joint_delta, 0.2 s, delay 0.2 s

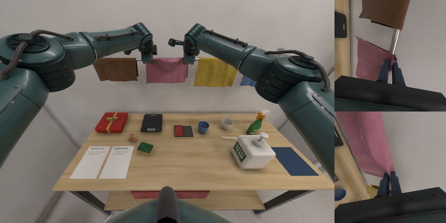R joints 102 10 -88 45 58 -56 -45, 775 -102 1280, 85 0 -53, 53 0 85, 6. L joints 111 6 -110 42 78 -48 -42, 778 93 1283, 85 1 -53, 53 0 85, 11. Torso joints 487. Base. Head 0 38. Camera 116 0 1427, 79 0 -62, 0 -100 0

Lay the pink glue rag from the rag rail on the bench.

R503506500513499493506495 L515504474518518505514498
